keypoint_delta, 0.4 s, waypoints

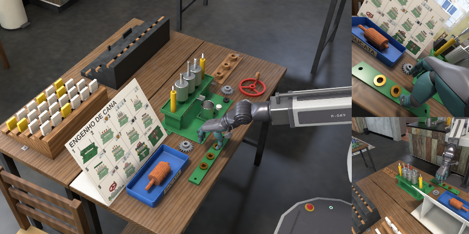R 129 1245 1102, -4 100 -7, -87 0 49, 60, tips 15 10 122, 21 85 123, 4 85 123, -12 85 119, -28 86 105. Base. Camera 1324, 0 70 71, 100 0 0

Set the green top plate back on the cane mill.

R508530487503500493496501498t500500500i500501500m500500500r500500500l500500500
